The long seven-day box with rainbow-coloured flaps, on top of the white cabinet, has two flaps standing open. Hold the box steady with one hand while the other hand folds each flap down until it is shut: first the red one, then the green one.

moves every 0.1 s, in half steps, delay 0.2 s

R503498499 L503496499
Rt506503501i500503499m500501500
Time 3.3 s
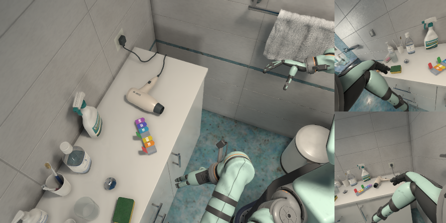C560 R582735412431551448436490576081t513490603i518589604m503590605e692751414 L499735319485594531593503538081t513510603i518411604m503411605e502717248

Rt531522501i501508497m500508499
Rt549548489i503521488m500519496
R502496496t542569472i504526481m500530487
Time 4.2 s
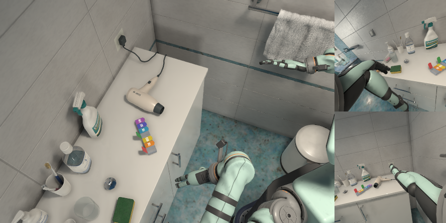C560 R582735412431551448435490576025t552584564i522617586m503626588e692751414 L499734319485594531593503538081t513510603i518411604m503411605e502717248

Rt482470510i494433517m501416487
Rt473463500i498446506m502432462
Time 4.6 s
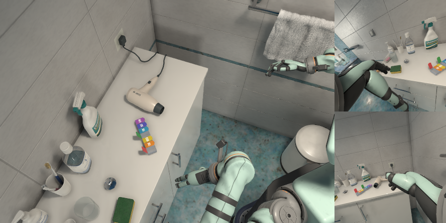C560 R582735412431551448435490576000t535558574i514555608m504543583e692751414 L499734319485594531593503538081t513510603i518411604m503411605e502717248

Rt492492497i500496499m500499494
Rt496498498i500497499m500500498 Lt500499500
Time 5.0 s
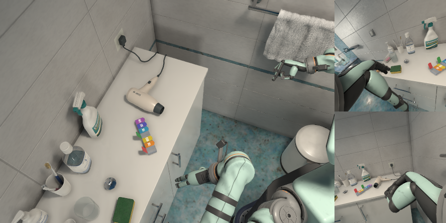C560 R582735412431551448435490576000t519538569i514543605m505536563e692751414 L499734319485594531593503538081t513510603i518411604m503411605e502717248

L474518498514512498500t500487501i500513501m500512500
Ri500498500 L464526500521516495500t500494500i500504500m500506500e508574462
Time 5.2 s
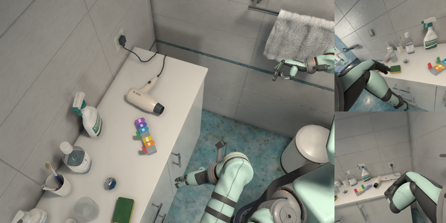C560 R582735412431551448435490576000t518538568i514541604m505537563e692751414 L498736319485593534593501536075t513505604i518418606m503416605e502720247

L453534506525520495500t500496500i500504500m500505500e519582458
L444540515528522494500t500495500m500502500e517596466
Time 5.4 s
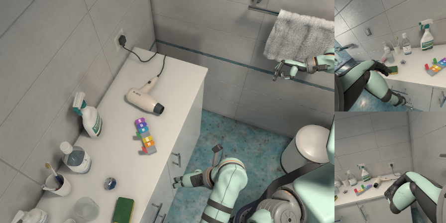C560 R582735412431551448435490576000t518537568i514540604m505537563e692751414 L493739319490590541595497530062t513498605i518423606m503422605e503729242

Ri500501500 L437546524528524494500t500484500i500510500m500506500e512600484
L429550534527524495500t500498500i500501500m500501500
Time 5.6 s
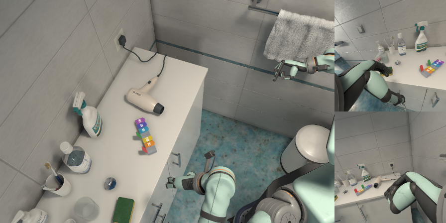C560 R582735411431551448435490576000t518537568i515539604m505537563e692751414 L489742321494587548597493524060t513497605i518424606m503424605e504733240

L428548542522520495500t500503500
Ri500499500 L429546550517518497500m500499500
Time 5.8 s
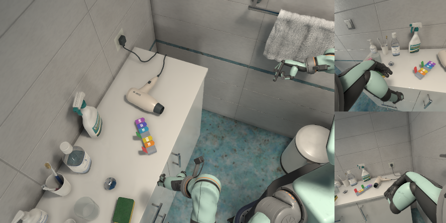C560 R582735412431551448436490576000t518537568i515540604m505537563e692751414 L480749326504581559599488511048t513488605i518429606m503427605e506749238

L432540560509514500500
Ri500499500 L438534567502508501500
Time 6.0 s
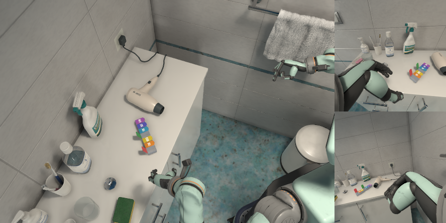C560 R582735412431551448436490576000t518537568i515540604m505537563e692751414 L472755332510576564599485503055t513494605i518426606m503426605e505755241

Ri500501500 L444530577495502502500e453476564
Ri500501500 L452524583487496505500
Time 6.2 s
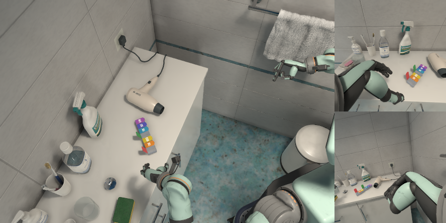C560 R582735412431551448436490576000t518537568i515539604m505537563e692751414 L465759340513576564599485499056t513495605i518426606m503426605e501755246

L461516583479492505500
L473512578477490506500
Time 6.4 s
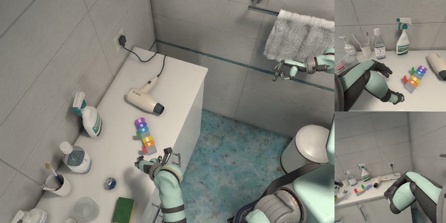C560 R582735412431551449436490576000t518537568i515539604m505537563e692751414 L461762347513578562599485499056t513495605i518426606m503426605e498753250

L482510569477488506500e474392588
Ri500501501 L486506551479490505500e484420577
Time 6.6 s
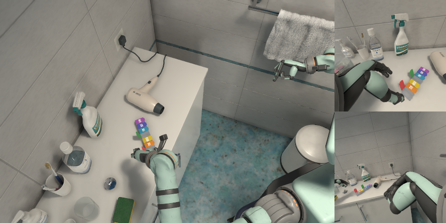C560 R582735412431551448436490576000t518537568i515538604m505537563e692751414 L456765358509584553599487504056t513495605i518426606m503426605e491739263

L484498528485490504500e489466555
L488496519488490505500
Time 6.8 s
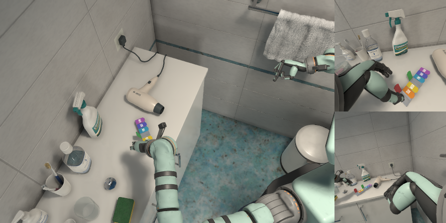C560 R582735412431551448436490576000t518537568i515539604m505537563e692751414 L455767365506588546599489509056t513495605i518426606m503426605e489730272

Ri500501500 L493502523487492505500
L495504533486492502500
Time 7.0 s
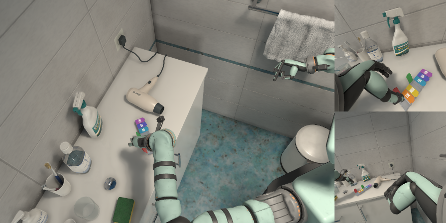C560 R582735412431551448435490576000t518537568i515539604m505537563e692751414 L453767367503590543599491513056t513495605i518426606m503426605e487730277

R502498501 L495510551480490504500
Ri500499500 L494516566473486505500
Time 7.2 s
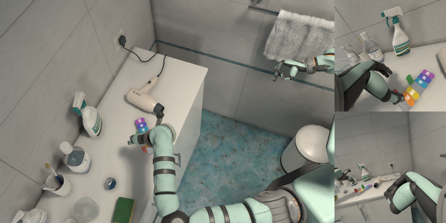C560 R582735411431551448436490576000t518537568i515539604m505537563e692751414 L452768370501593537598492516056t513495605i518426606m503426605e486735283

L497522574469484505500t500501500e503496633
Ri500499500 L498524572469482505500e517470633
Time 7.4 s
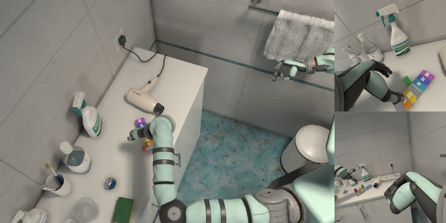C560 R582735412431551449436490576000t518537568i515540604m505537563e692751414 L451769375499595531598494520056t513495605i518426606m503426605e485737289

Ri500501500 L493520564472484506500e527474625
L495520555475486505500e536490616
